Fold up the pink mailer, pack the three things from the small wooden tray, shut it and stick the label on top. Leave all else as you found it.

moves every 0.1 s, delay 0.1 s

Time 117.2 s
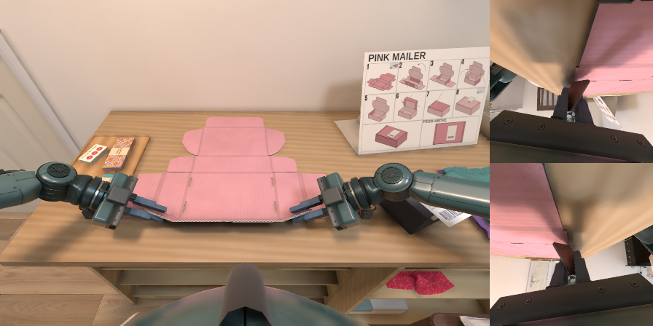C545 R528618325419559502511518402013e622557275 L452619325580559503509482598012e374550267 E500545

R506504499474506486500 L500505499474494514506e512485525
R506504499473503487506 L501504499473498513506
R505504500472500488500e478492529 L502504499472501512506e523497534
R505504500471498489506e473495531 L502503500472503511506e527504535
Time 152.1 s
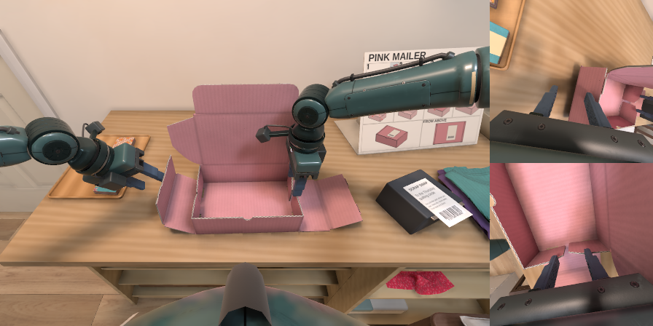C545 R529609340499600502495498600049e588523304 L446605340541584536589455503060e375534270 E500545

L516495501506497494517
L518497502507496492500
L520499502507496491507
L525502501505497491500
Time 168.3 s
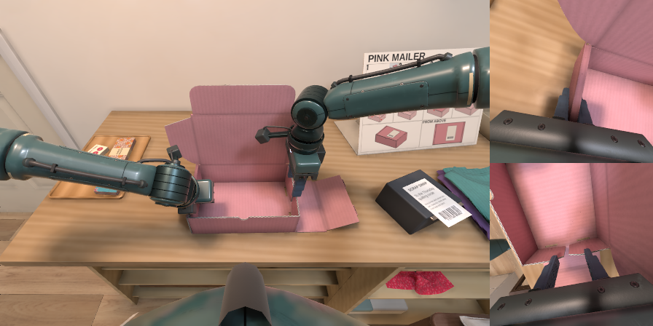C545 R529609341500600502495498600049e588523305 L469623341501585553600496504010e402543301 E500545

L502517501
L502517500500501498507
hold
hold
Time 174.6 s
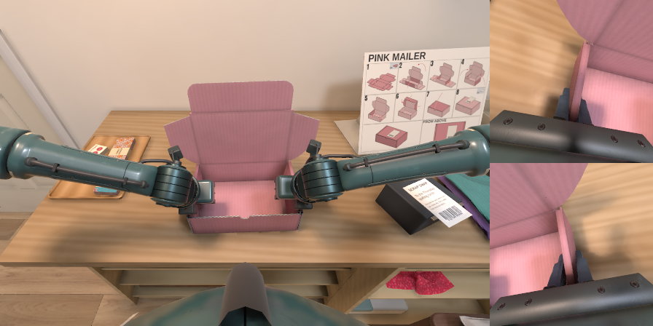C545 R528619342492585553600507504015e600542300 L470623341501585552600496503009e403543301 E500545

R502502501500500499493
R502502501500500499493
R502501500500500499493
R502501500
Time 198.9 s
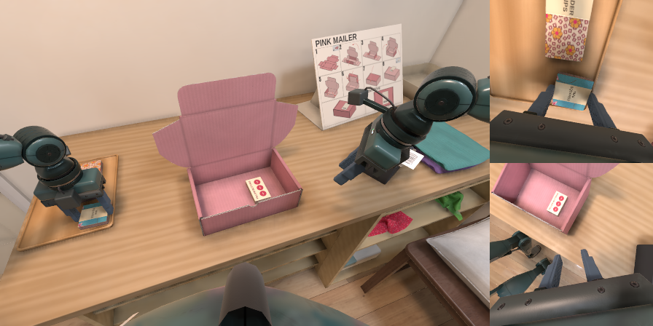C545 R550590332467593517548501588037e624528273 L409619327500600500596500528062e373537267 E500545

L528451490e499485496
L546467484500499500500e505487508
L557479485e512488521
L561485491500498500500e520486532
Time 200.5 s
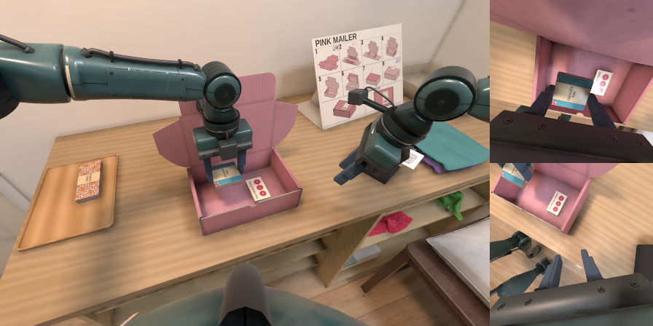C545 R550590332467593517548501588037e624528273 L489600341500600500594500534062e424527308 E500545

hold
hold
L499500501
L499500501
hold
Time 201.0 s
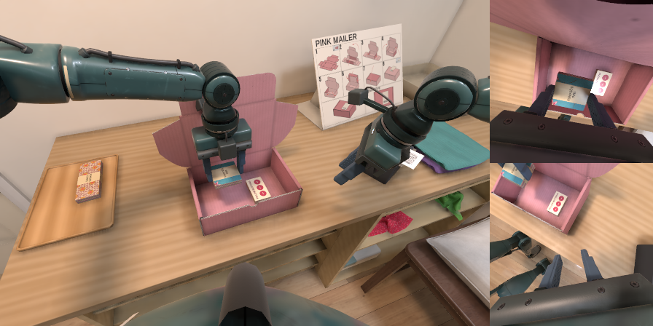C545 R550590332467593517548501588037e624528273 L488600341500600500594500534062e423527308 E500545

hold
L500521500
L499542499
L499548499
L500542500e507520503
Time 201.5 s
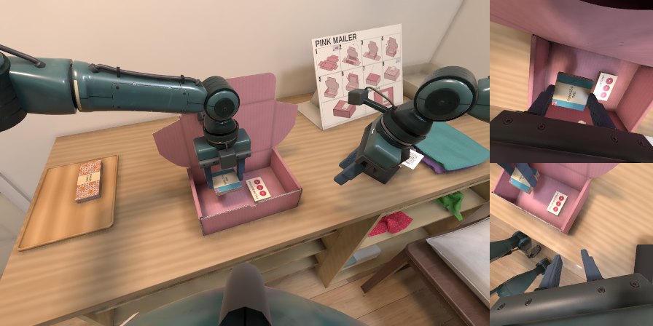C545 R550590332467593517548501588037e624528273 L488612341500600500594500534062e425535309 E500545

L500530500
L500519499500500500510
L500508500
hold
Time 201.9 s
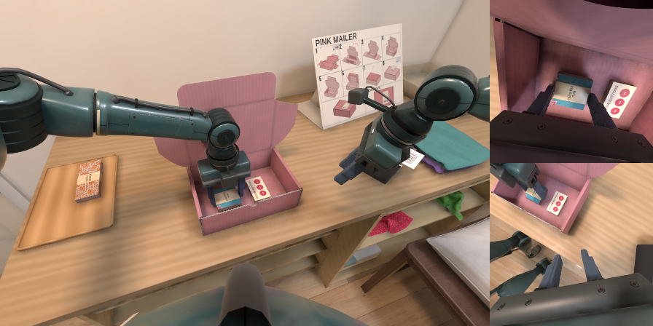C545 R550589332467593517548501588037e624528273 L488623341500600500594500534072e427540310 E500545

L500500500
L500500500
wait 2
L499472500
L495447498500500500504
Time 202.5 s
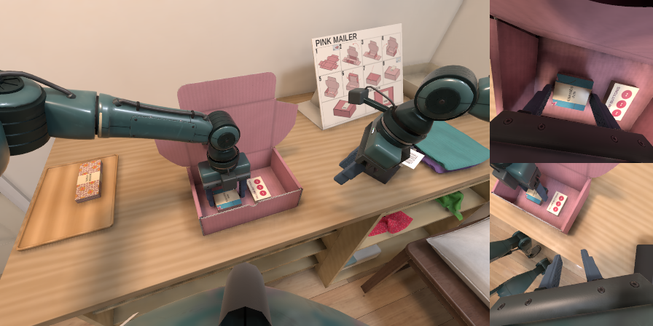C545 R550589332467593517548501588037e624528273 L488622340500600499594501534072e425537310 E500545

L478449492e471468489
L459466485
L446483480
L441494477500499500500
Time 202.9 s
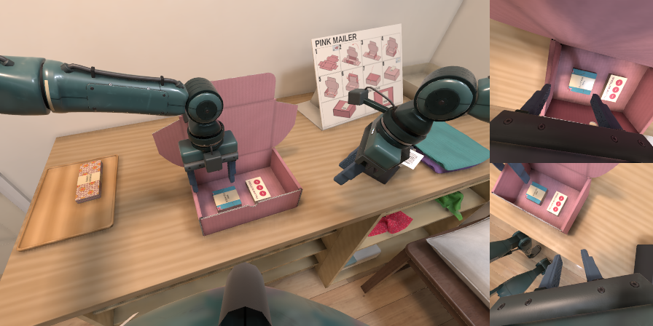C545 R550590332466593517548501588037e624528273 L476604336500600500594500534076e408528302 E500545

L439500475e446496464
L439501476
L438500478499499500500
L437501484
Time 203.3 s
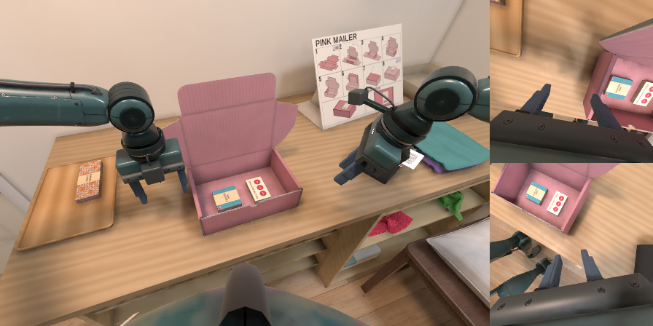C545 R550590332466593517548501588037e624528273 L450603325501600501594499535076e385528284 E500545

L439502499
L441503517499499501500e482505474
L446505532e494502491
L451505541e502502504
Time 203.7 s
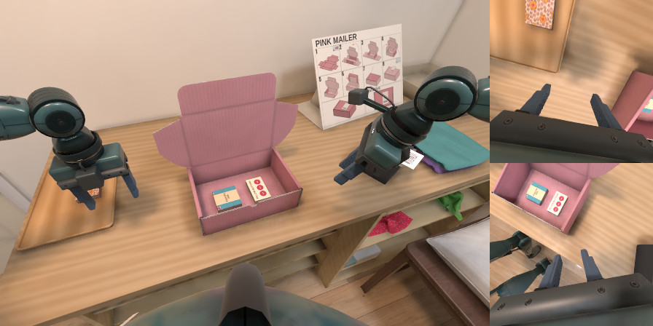C545 R550590332466593518548501588037e624528273 L423604328501600500593499537076e376531272 E500545

L452506545e507503512
L453505546501499500500e510503516
L453505545
L456504542
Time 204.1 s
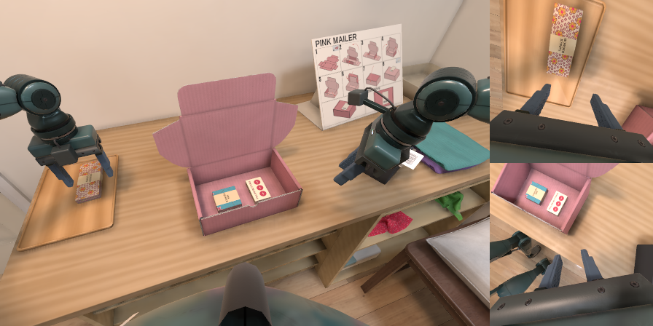C545 R550590332467593517548501588037e624528273 L402606346501600500593499538076e380533279 E500545

L474503527
L492501510
hold
L501500501
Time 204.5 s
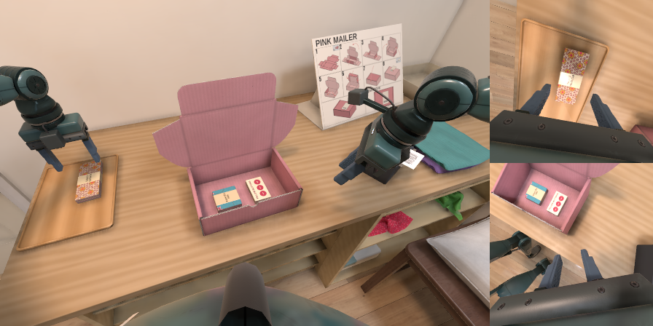C545 R550590332467593518548501588037e624528273 L392607355501600500593500538076e383534283 E500545

L501503502
L499517503
L497530504500501500500
L498530502
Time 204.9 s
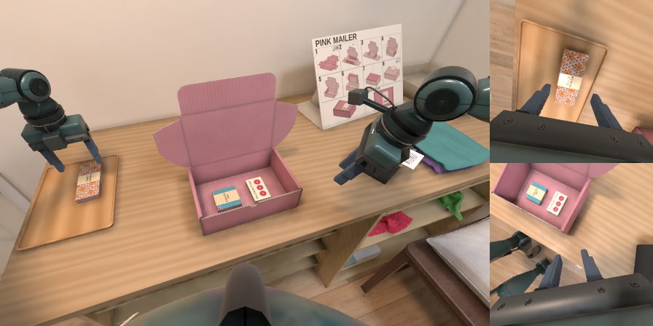C545 R550590332467593518548501588037e624528274 L392610356500600500593500538076e384536284 E500545

L500523501
L500519501
L500518500e504505505
L500511500
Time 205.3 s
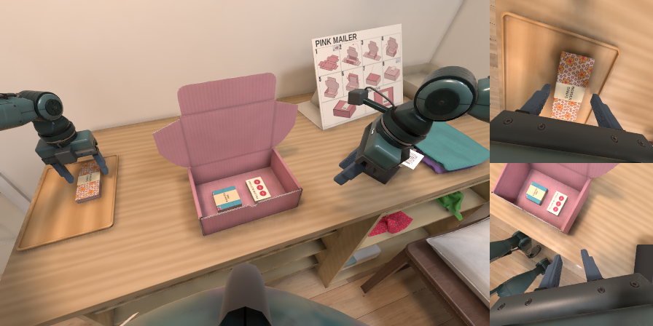C545 R550590332467593517548501588037e624528273 L391621357500600500593500537076e386541286 E500545

L500504500
hold
L500500500500500500497
hold
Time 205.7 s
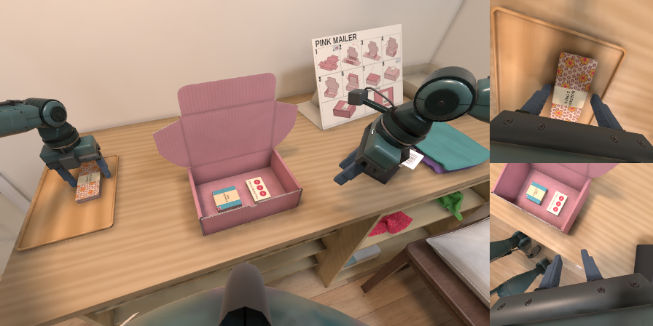C545 R550590332467593517548501588037e624528273 L391624357500600500593500537076e387542287 E500545

L500499500500500500497
L500500500500500500497
L500500500500500500497
L500500500500500500497
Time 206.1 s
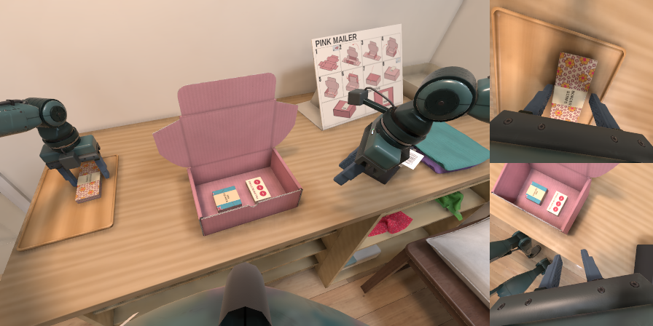C545 R550590332467593517548501588037e624528273 L391624357500600500593500537070e387542287 E500545

L500500500500500500497
L500500500500500500497
L500500500500500500497
L500500500500500500497
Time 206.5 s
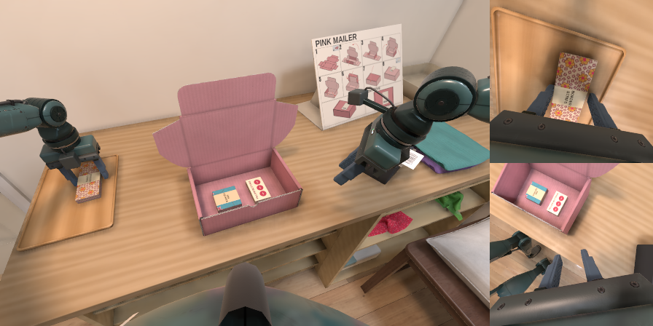C545 R550590332467593517548501588037e624528273 L391624357500600500593500537063e387542287 E500545

L500500500500500500497
L500500500500500500497
L500500500500500500497
L500500500500500500497
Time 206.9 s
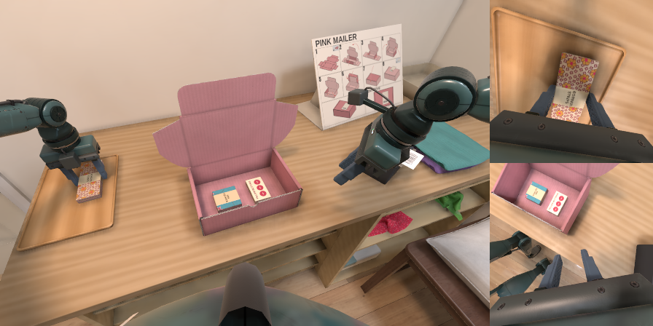C545 R550590332467593517548501588037e624528273 L391624357500600500593500537057e387542287 E500545

L500500500500500500497
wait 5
L500500499
hold
hold
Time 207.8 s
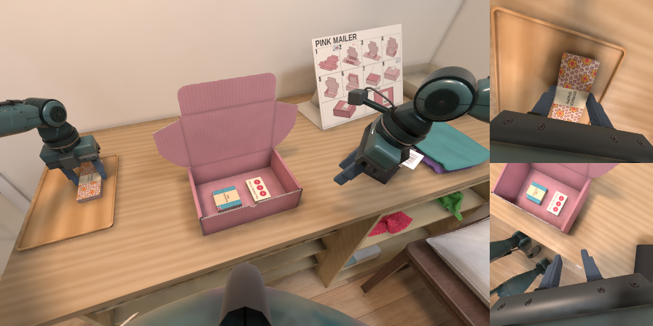C545 R550590332467593517548501588037e624528273 L391624356500600500593500537056e387541287 E500545

hold
L503474498
L508451493500502500500
L521455480500511500500
L535474467500520500500
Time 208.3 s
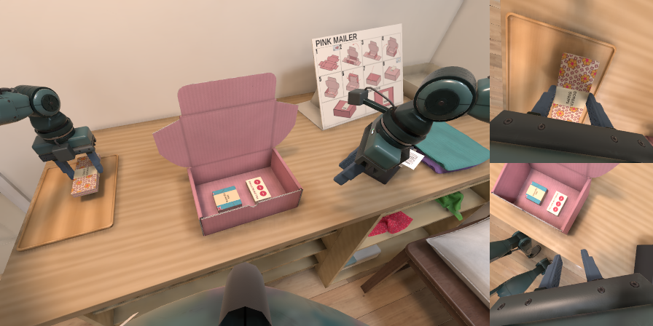C545 R550590332467593517548501588037e624528273 L394611354500600500594500534056e382535281 E500545

L543486460500523500500e486489479
L545489457499523500500e489492482
L545491457499523500500e492494486
L546492458500523500500e496495492
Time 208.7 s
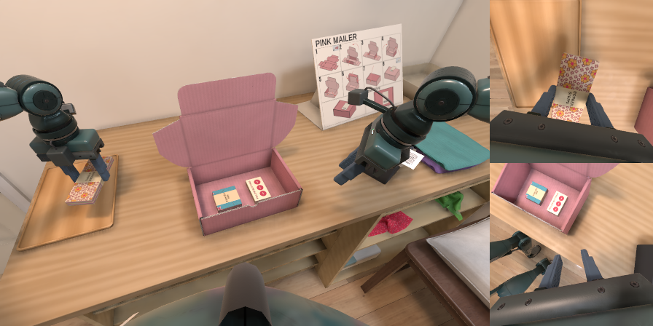C545 R550590332466593517548501588037e624528273 L413605337500600500600500500056e377531273 E500545

L549493462499523499500e501494500
L552493469499524499500
L556495486499525500500
L560497503499525500500
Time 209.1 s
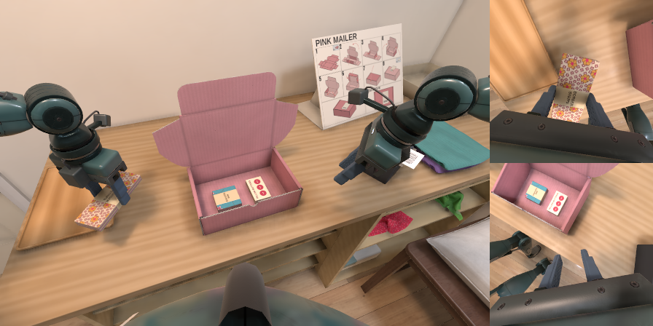C545 R550589332467593517548501588037e624527273 L435601323500600500594500465056e381528278 E500545

L561499514499524499500
L560500520500523499500e545495543
L559500522500523499500e548498539
L559500522500523499500e550502534
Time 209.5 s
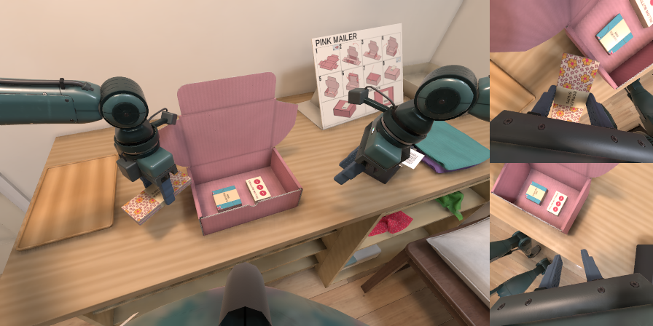C545 R550590332467593518548501588037e624528273 L461601329500600500575500434056e400527297 E500545

L558501523500522499500e552504529
L559500523500522499500e556504525
L559500523501523499500e556507520
L554500521501521499500e552508514
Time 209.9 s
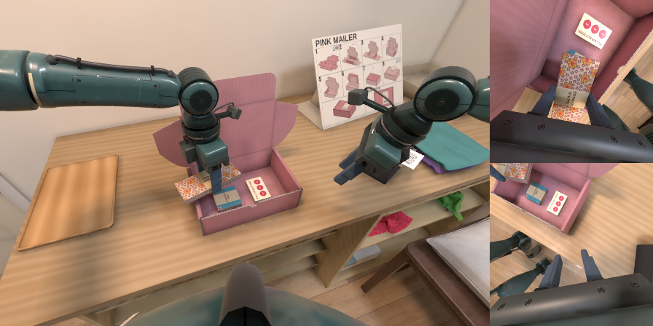C545 R550590332467593517548501588037e624528273 L486601339500600499549499413056e424529309 E500545

L533500513500513500500
L511499505
L500499502501500499500
hold
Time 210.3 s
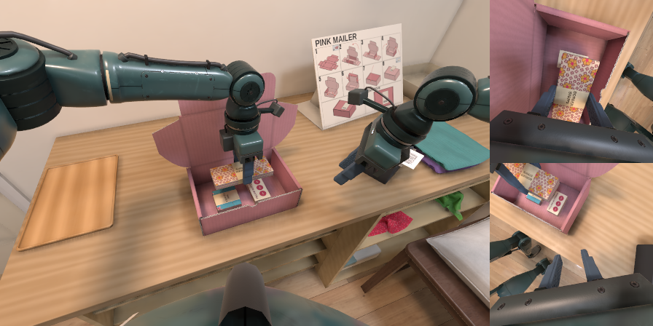C545 R550590332467593517548501588037e624528273 L498601344500600499534499406056e433531311 E500545

hold
L499519501
L498537501
L498541500
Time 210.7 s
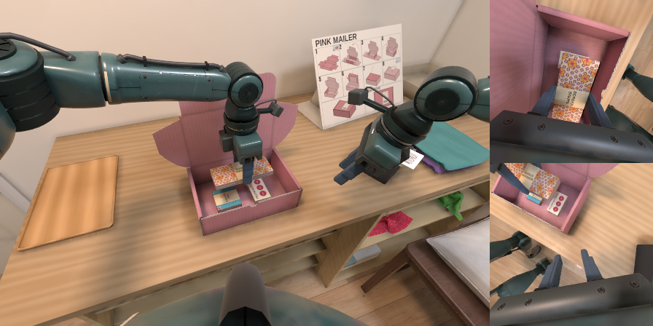C545 R550590332467593518548501588037e624528274 L498606344500600500534500406056e433535311 E500545

L500533500
L500524500e505510501
L499516500500499501510
L500507500
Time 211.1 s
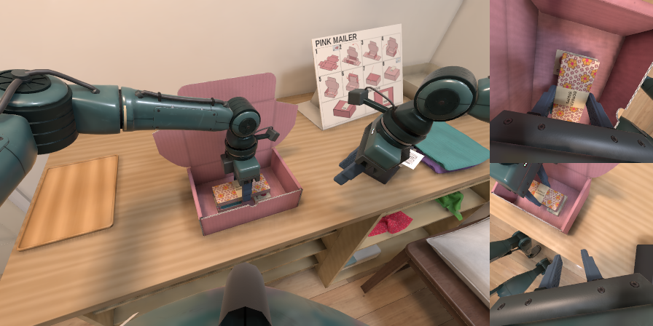C545 R550590332467593517548501588037e624528273 L498620344500600500534500406056e435541311 E500545

L500502500500500500500
hold
hold
hold
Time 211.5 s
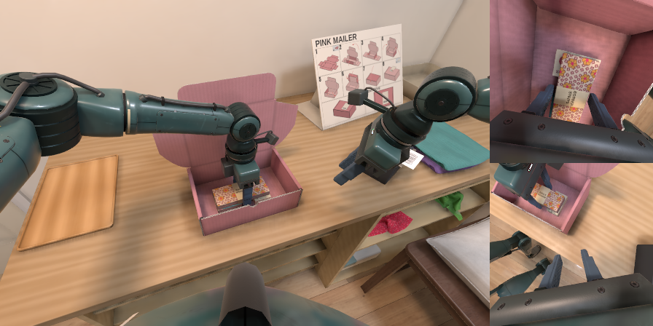C545 R550590332467593517548501588037e624528273 L498621344500600500535500406066e435541311 E500545

L499473499
L494449497501499499470
L478450489504493496500
L462465481505486492500e440473482
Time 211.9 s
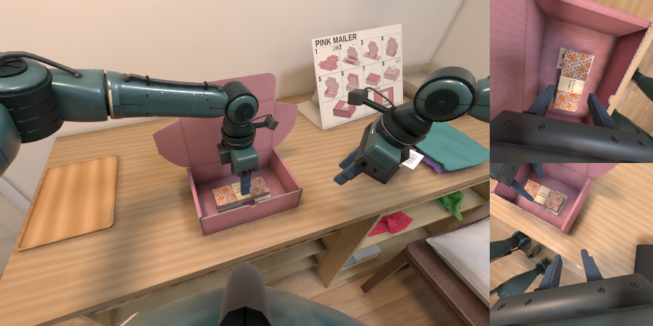C545 R550590332466593517548501588037e624528273 L493605342502600503539502408054e426532310 E500545

L452475477506483490500
L449482474507482490500
L448485473507482490500
L447485473507482489500
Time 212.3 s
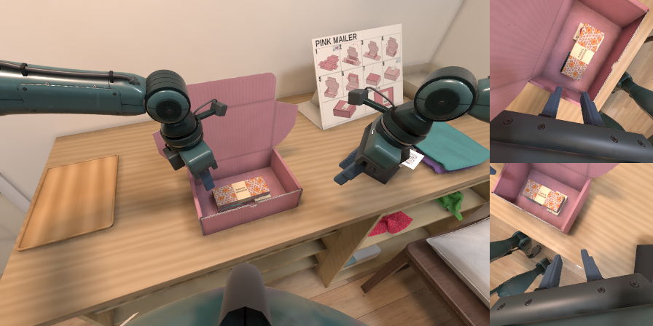C545 R550590332466593517548501588037e624528273 L472596331515598516561503421036e396527294 E500545

L446485473507482489500
L450486475506483490500
L470492484504490494500e470506455
L490498495
